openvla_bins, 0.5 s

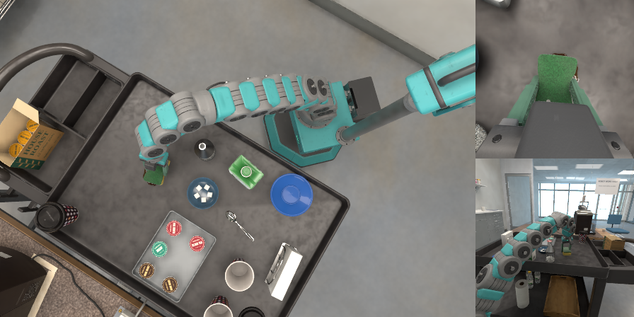R -284 41 1035, -18 40 90, -96 -29 -6, 52. Camera 1773, 1 -11 -99

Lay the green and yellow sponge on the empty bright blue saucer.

124 173 123 128 128 128 163
